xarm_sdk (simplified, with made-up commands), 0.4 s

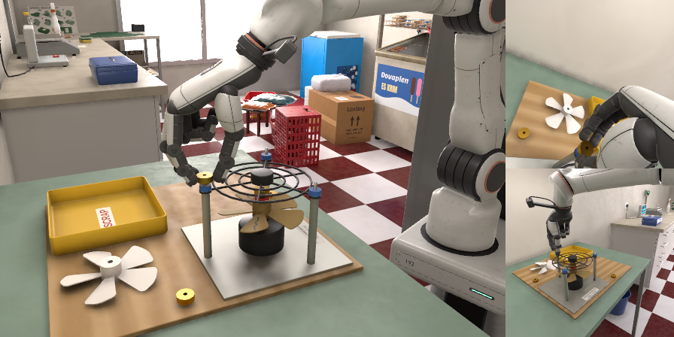R 647 -218 998, 0 0 -100, 71 -70 0, 22, tips 21 45 177, 33 88 178, 9 88 178, -14 57 94, -30 55 84. Base. Camera 1065 313 1272, -65 -66 -37, -71 70 0
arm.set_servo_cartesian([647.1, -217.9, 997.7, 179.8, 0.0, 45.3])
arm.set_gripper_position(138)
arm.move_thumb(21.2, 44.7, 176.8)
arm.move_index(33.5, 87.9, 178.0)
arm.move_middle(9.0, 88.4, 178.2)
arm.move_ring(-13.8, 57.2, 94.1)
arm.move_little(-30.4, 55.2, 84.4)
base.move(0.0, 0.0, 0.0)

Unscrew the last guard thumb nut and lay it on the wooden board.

arm.set_servo_cartesian([646.8, -218.0, 998.3, 179.9, 0.1, 57.2])
arm.set_gripper_position(4)
arm.move_thumb(24.3, 77.9, 164.1)
arm.move_index(31.4, 71.4, 171.8)
arm.move_middle(8.1, 72.2, 170.6)
arm.move_ring(-13.7, 57.2, 87.3)
arm.move_little(-28.9, 56.9, 78.2)
base.move(-0.1, 0.1, 0.0)
